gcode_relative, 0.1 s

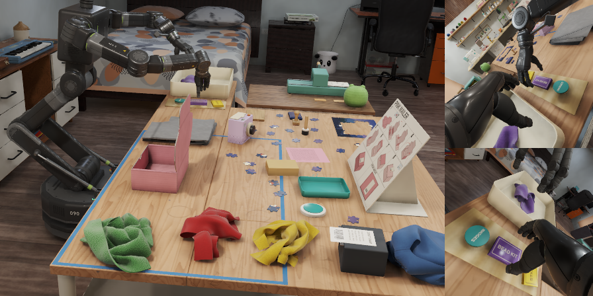R 590 -19 808, -1 7 -100, -7 99 7, 80, tips 14 -1 125, 21 94 125, 4 94 125, -12 95 121, -27 93 108. L 499 94 913, 15 -10 -98, -84 51 -18, 85, tips 15 3 124, 21 -97 125, 4 -97 125, -13 -98 122, -28 -97 106. Base. Camera 883 -2583 1523, -6 93 -37, 100 8 4

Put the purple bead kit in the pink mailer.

T1 G91 G1 X0.0 Y-0.5 Z-0.3 A0.0 B0.0 C0.0 S79.7
T2 G91 G1 X0.0 Y0.0 Z0.0 A0.0 B0.0 C0.0 S85.0
